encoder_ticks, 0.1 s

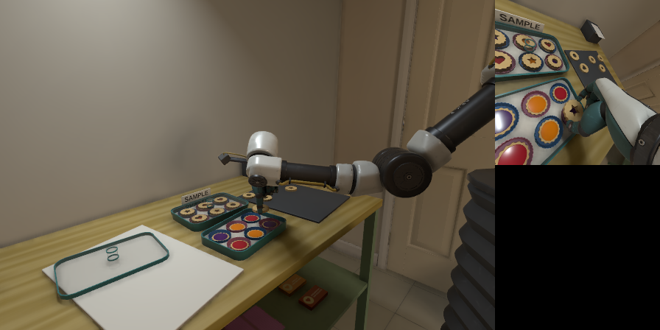R joints 40 -3 56 -40 -94 85, 570 -312 82, 0 0 -100, 6 -100 0, 30, tips 15 15 124, 15 76 125, 6 44 66, -10 41 59, -21 40 54. Torso joints 430. Base. Camera 480 440 411, 16 -95 -26, -99 -16 -3
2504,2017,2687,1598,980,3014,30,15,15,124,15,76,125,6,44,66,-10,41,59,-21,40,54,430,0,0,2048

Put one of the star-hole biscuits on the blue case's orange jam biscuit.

2534,1970,2599,1567,990,3093,15,15,22,124,15,70,124,6,44,66,-10,41,59,-21,40,54,430,0,0,2048
